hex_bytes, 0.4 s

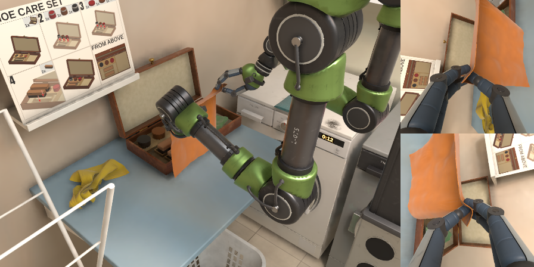R 65 651 1172, -92 38 8, -34 -89 31, 0, tips 0 -2 144, 12 2 147, -12 5 147. L -86 652 998, -20 38 90, 35 89 -30, 0, tips 0 6 145, 12 -3 147, -12 -1 147. Base. Camera 1815, 0 59 81, 100 1 0

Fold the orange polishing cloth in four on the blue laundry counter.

7806D28BD82A7F980AFFF80080080080080080080080080077C9298BD7E28007F4FF0800800800800800800800800800800800800
